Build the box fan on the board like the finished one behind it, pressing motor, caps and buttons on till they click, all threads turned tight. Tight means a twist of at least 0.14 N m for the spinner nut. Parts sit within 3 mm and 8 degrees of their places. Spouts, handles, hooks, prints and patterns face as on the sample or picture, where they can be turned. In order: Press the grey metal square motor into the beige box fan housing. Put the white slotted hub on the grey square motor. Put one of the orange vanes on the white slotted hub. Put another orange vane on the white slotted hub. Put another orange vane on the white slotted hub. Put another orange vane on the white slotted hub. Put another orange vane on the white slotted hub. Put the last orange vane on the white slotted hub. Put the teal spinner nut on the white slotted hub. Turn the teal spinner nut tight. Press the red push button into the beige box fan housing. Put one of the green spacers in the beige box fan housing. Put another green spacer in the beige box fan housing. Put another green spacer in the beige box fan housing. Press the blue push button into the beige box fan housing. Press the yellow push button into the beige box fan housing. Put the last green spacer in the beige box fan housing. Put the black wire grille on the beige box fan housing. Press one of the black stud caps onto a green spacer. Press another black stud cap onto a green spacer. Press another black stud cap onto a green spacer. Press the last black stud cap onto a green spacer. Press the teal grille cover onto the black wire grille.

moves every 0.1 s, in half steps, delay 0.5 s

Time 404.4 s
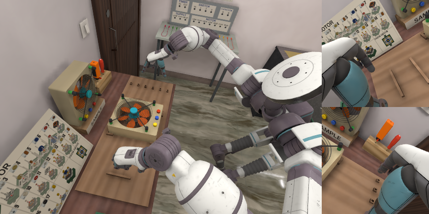C548 R504664467500600500402500520082t521486652i522625654m509554593e600640548 L484669318500600500598500483045t522487652i522397653m509446592e601636246

hold
hold
hold
hold
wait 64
done
